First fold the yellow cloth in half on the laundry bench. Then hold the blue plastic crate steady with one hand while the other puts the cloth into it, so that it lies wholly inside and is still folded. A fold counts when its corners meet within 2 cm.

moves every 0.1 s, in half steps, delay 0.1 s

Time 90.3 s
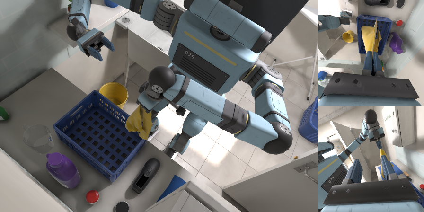C557 R486660397571480432435518426050e451676529 L526671349493600506435500424002e623644317

R505496481492506506500e496482488
R504496482495506507500e497480490
R504498482495508507500e497478487
R503498485495508507500e498480491
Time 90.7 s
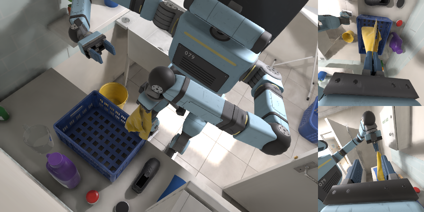C557 R487660393568480430430511429050e450671526 L526671349493600506435500424002e623645317

R501500489497506505500e499482493
R500500487497506505500e499482493
R499498488498506507500e501480494
R500500490499506506500e500486497
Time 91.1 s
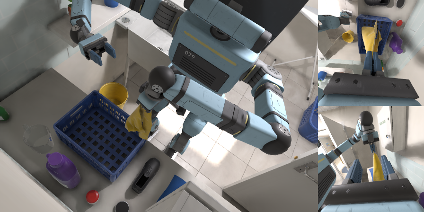C557 R487659390565480427426505433050e450667523 L526671349493600506435500424002e623645317

R499500493498504504500e500486497
R501500494498504504500e500488497
R499500496498504504500e502488499
R499500496500502503500e500492497
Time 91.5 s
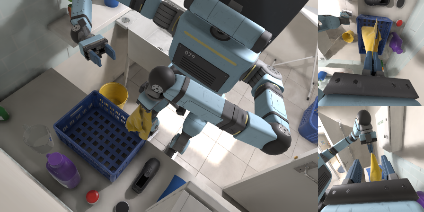C557 R487659388563482425424501435050e450664523 L526671349493600506435500424002e623645317

R499500496500502503500e500494497
hold
hold
hold
R500500500500500500490 L500500500500502500500
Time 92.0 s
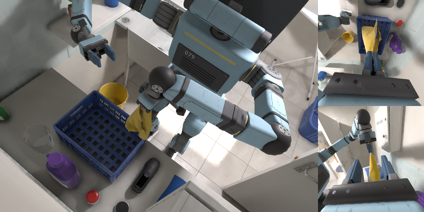C557 R487659387563482424423500436050e450662522 L526671349493600506435500424002e623645317

R500504500 L500500500500508500500
R500510497499500498500 L500500500500514500500
R502518496 L500500500499524498500
R502522496498498497500 L500500500499530498500
